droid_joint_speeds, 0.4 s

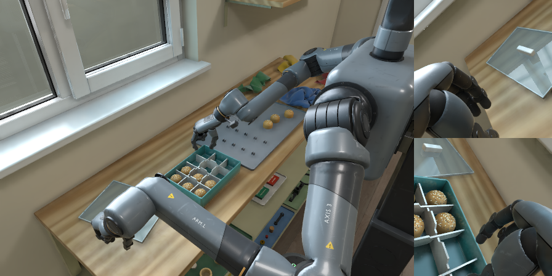R joints 57 39 -84 102 28 -46 57, 547 52 97, 4 2 -100, 77 63 5, 26, tips 17 17 123, 26 75 125, 6 44 75, -13 40 66. L joints -29 48 29 117 60 -65 -5, 400 539 169, 0 0 -100, -100 0 0, 29, tips 17 -24 123, 26 -70 125, 6 -70 124, -13 -40 67. Torso joints 714. Base. Camera -57 740 801, 52 -62 -59, -77 -64 -1

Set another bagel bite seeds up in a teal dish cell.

[-0.25, 0.71, 0.08, 0.45, -0.07, 0.17, -0.01, 0.73, 0.000, 0.000, 0.000, 0.000, 0.000, 0.000, 0.000, 0.000, 0.000, 0.000, 0.000, 0.000, 0.00, 0.00, 0.00, 0.00, 0.00, 0.00, 0.00, 0.69, 0.000, 0.000, 0.000, 0.000, 0.000, 0.000, 0.000, 0.000, 0.000, 0.000, 0.000, 0.000, 0.000, 0.000, 0.000, 0.000]
